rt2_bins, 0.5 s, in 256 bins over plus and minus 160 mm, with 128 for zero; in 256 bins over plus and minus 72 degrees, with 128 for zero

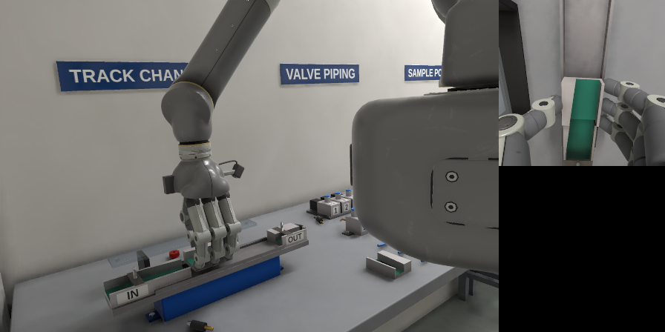R 517 -132 100, -1 1 -100, -90 44 1, 50, tips 0 -38 175, 30 36 178, 0 36 178, -30 36 178. Base. Camera 111 346 361, 51 -84 -17, -86 -51 -7

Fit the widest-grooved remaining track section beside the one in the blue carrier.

0 130 133 120 128 128 128 196 128 126 128 128 129 129 128 129 128 128 130 128 128 128 128
